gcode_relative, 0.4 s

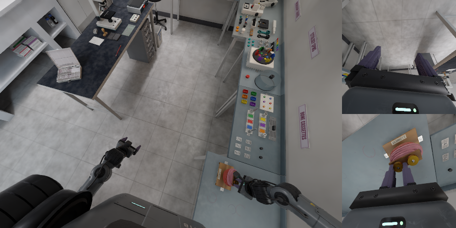R 217 -395 183, 0 0 -100, 97 -26 0, 22. L 230 291 183, 44 5 -90, 19 97 15, 94. Base. Camera 213 18 983, 34 11 -93, 32 -95 0

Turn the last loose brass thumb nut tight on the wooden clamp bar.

T1 G91 G1 X-5.4 Y4.8 Z-0.1 A0.0 B0.0 C-51.1 S0.2
